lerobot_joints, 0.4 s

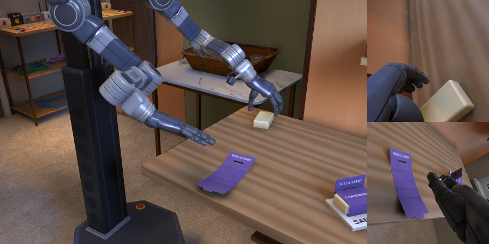R joints -34 43 86 102 1 -102 -101, 475 -261 118, 20 -6 -98, 69 72 9, 30, tips 55 104 75, 27 143 97, 4 154 102, -18 145 97, -39 121 88. L joints 61 44 -94 95 9 -72 43, 511 267 58, -2 24 -97, -99 -11 0, 85, tips 15 3 125, 21 -97 126, 4 -97 125, -12 -98 122, -28 -98 105. Torso joints 660. Base. Camera 993 -976 624, -51 75 -42, 83 55 -3
{"right_j1.pos": -34.1, "right_j2.pos": 42.8, "right_j3.pos": 85.8, "right_j4.pos": 102.0, "right_j5.pos": 0.8, "right_j6.pos": -101.9, "right_j7.pos": -101.1, "right_grip.pos": 31, "right_thumb_x.pos": 55.2, "right_thumb_y.pos": 103.7, "right_thumb_z.pos": 74.6, "right_index_x.pos": 26.8, "right_index_y.pos": 143.3, "right_index_z.pos": 97.0, "right_middle_x.pos": 4.1, "right_middle_y.pos": 153.6, "right_middle_z.pos": 101.9, "right_ring_x.pos": -17.7, "right_ring_y.pos": 145.0, "right_ring_z.pos": 97.3, "right_little_x.pos": -39.1, "right_little_y.pos": 121.0, "right_little_z.pos": 87.7, "left_j1.pos": 61.5, "left_j2.pos": 43.8, "left_j3.pos": -94.3, "left_j4.pos": 95.2, "left_j5.pos": 8.5, "left_j6.pos": -71.6, "left_j7.pos": 42.6, "left_grip.pos": 89, "left_thumb_x.pos": 15.2, "left_thumb_y.pos": 3.2, "left_thumb_z.pos": 124.5, "left_index_x.pos": 21.0, "left_index_y.pos": -96.6, "left_index_z.pos": 125.5, "left_middle_x.pos": 4.1, "left_middle_y.pos": -97.3, "left_middle_z.pos": 125.3, "left_ring_x.pos": -12.4, "left_ring_y.pos": -97.8, "left_ring_z.pos": 121.5, "left_little_x.pos": -28.2, "left_little_y.pos": -97.6, "left_little_z.pos": 105.4, "t1.pos": 660.0, "forward.pos": 0.0, "left.pos": 0.0, "turn_left.pos": 0.0}

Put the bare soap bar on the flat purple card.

{"right_j1.pos": -34.1, "right_j2.pos": 42.8, "right_j3.pos": 85.8, "right_j4.pos": 102.0, "right_j5.pos": 0.7, "right_j6.pos": -101.9, "right_j7.pos": -101.1, "right_grip.pos": 31, "right_thumb_x.pos": 55.2, "right_thumb_y.pos": 103.6, "right_thumb_z.pos": 74.6, "right_index_x.pos": 26.8, "right_index_y.pos": 143.3, "right_index_z.pos": 96.9, "right_middle_x.pos": 4.1, "right_middle_y.pos": 153.8, "right_middle_z.pos": 101.8, "right_ring_x.pos": -17.8, "right_ring_y.pos": 145.1, "right_ring_z.pos": 97.1, "right_little_x.pos": -40.2, "right_little_y.pos": 124.2, "right_little_z.pos": 83.6, "left_j1.pos": 62.1, "left_j2.pos": 42.3, "left_j3.pos": -95.6, "left_j4.pos": 93.5, "left_j5.pos": 6.8, "left_j6.pos": -69.5, "left_j7.pos": 43.0, "left_grip.pos": 79, "left_thumb_x.pos": 15.2, "left_thumb_y.pos": -0.8, "left_thumb_z.pos": 124.5, "left_index_x.pos": 21.0, "left_index_y.pos": -92.6, "left_index_z.pos": 125.5, "left_middle_x.pos": 4.1, "left_middle_y.pos": -92.3, "left_middle_z.pos": 125.3, "left_ring_x.pos": -12.4, "left_ring_y.pos": -92.8, "left_ring_z.pos": 121.5, "left_little_x.pos": -27.2, "left_little_y.pos": -81.6, "left_little_z.pos": 109.4, "t1.pos": 659.9, "forward.pos": 0.0, "left.pos": 0.0, "turn_left.pos": 0.0}
